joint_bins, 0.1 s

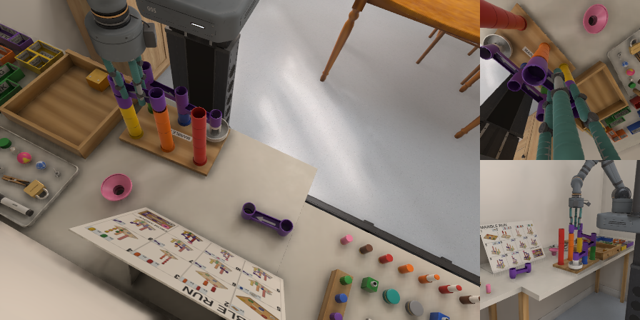R joints 64 -101 22 125 -9 37 -62, 368 37 238, 1 1 -100, 100 -2 1, 38. Torso joints 861. Base. Camera 747 394 791, -49 -9 -87, -36 93 11

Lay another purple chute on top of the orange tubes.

128 128 129 128 129 126 128 65 128 128 128 128
